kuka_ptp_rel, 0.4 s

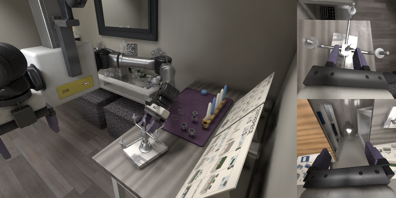R joints 110 57 -87 98 -76 108 -136, 500 -340 332, 0 0 -100, 0 100 0, 94. L joints 85 34 -91 91 -58 57 -57, 542 41 140, -15 -69 -71, -98 21 0, 40. Torso joints 357. Base. Camera 905 -400 593, -55 68 -48, 79 62 -2

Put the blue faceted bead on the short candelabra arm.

R: PTP_REL {A1 0.00, A2 0.08, A3 0.00, A4 0.12, A5 0.04, A6 0.02, A7 0.05}
L: PTP_REL {A1 2.46, A2 6.25, A3 1.86, A4 2.06, A5 1.12, A6 2.80, A7 1.22}
